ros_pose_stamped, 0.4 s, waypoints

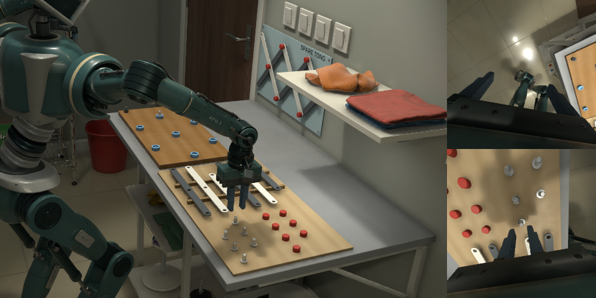R 185 -621 67, 0 0 -100, -91 42 0, 24. L 330 358 253, 0 0 -100, 42 -91 0, 110. Base. Camera -916 -1444 862, 71 57 -42, 65 -76 7
right_pose: {position: {x: 0.1845, y: -0.6213, z: 0.0673}, orientation: {x: -0.540, y: 0.842, z: 0.000, w: 0.001}}
right_gripper: {position: 0.0245}
left_pose: {position: {x: 0.3303, y: 0.3583, z: 0.2531}, orientation: {x: -0.976, y: -0.217, z: -0.001, w: 0.000}}
left_gripper: {position: 0.1100}
base: {forward: 0.0000, left: 0.0000, turn_left: 0.000}

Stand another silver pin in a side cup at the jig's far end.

right_pose: {position: {x: 0.1822, y: -0.6246, z: 0.0573}, orientation: {x: -0.540, y: 0.842, z: 0.005, w: 0.006}}
left_pose: {position: {x: 0.3304, y: 0.3584, z: 0.2537}, orientation: {x: -0.976, y: -0.217, z: -0.001, w: 0.000}}
base: {forward: -0.0004, left: -0.0002, turn_left: 0.000}
